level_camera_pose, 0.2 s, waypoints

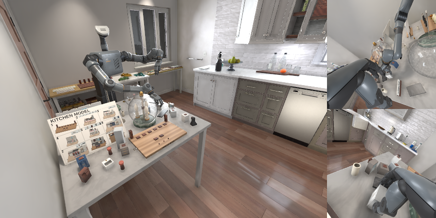R -77 604 1292, 10 99 10, 79 -2 -61, 44, tips 17 14 123, 26 75 125, 6 75 125, -14 42 57. L -82 323 1527, 1 100 -1, 19 1 98, 66, tips 16 -6 124, 27 -88 125, 6 -88 125, -13 -40 67. Base. Camera 1524, -2 45 89, 100 5 0
R481651573510599510579498439044t500500500i500500500m500500500r500500500 L479581632501600499519501598066t500500500i500500500m500500500r500500500 B500500500

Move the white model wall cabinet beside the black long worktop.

R481651573510599510579498439060t500492500i501510500m500510500r500499505 L480581632501600499519500598066r500500499
